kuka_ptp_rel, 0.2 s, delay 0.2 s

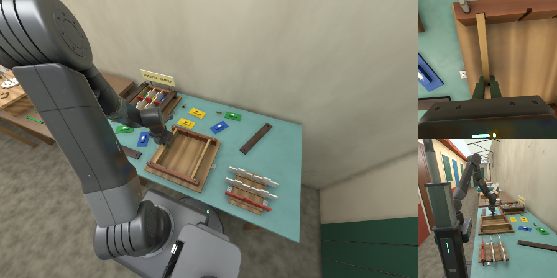R joints 56 42 109 0 29 34, 217 -353 53, 0 0 -100, -100 -1 0, 11. Torso joints 501. Base. Head -68 56. Camera -143 -68 710, 21 -52 -83, -93 -37 0

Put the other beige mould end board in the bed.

GRIP(27.8)
